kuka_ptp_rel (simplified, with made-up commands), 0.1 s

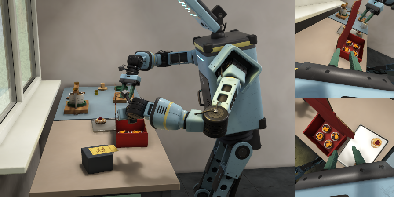R joints 86 46 -75 108 -100 67 5, 495 -135 187, 26 42 -87, 82 -57 -3, 45. L joints 47 59 -37 98 -61 56 -58, 490 242 191, 26 -86 -44, -95 -32 6, 29. Torso joints 504. Base. Camera 453 1843 703, -4 -97 -26, -100 4 0

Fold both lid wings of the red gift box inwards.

R: PTP_REL {A1 0.07, A2 0.28, A3 0.86, A4 -2.43, A5 3.28, A6 0.52, A7 -6.86}
R: GRIP(42.4)
L: PTP_REL {A1 0.00, A2 -2.93, A3 0.89, A4 -4.31, A5 2.43, A6 2.75, A7 -4.98}
